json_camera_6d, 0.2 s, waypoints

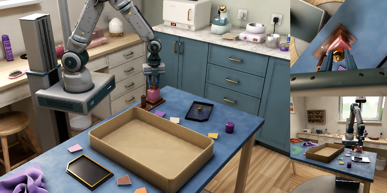R 46 -56 1585, 1 89 46, 99 -7 11, 27. Base. Camera 783, -1 -89 -46
{"arm": {"position": [0.046, -0.056, 1.585], "rotation": [-0.130, -0.455, 0.881, 0.991, -0.067, 0.111], "gripper": 0.027}, "base": [0.000, 0.000, 0.000]}

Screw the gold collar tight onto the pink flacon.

{"arm": {"position": [0.045, -0.055, 1.585], "rotation": [0.351, -0.433, 0.830, 0.936, 0.154, -0.315], "gripper": 0.000}, "base": [0.000, 0.000, 0.000]}
